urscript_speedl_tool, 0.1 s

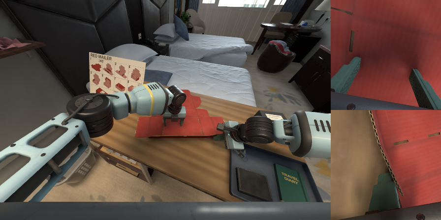R 255 497 273, -25 90 35, 3 -35 94, 0. L 45 515 374, 0 100 1, 100 0 1, 80. Base. Head 0 47. Camera 529, 0 73 68, 100 0 0

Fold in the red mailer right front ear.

speedl(in_tool([0.052, 0.134, 0.013, 0.52, 0.02, 0.02]), a=5) # right
rq_move(255) # right
speedl(in_tool([0.000, 0.000, 0.000, 0.00, 0.00, 0.00]), a=5) # left
rq_move(70) # left
set_base([0.000, 0.000, 0.00])
set_head([0.00, 0.00])
